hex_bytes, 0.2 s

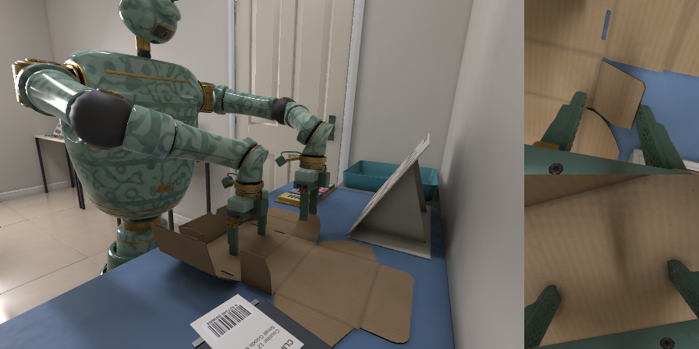R -27 313 583, 0 100 0, 53 0 84, 109. L 128 260 635, -2 100 -6, 54 6 84, 51. Base. Camera 328, 0 24 97, 100 -2 0

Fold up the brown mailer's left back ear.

8008008008008008000007FE73479F86F80E7F48B4800800800
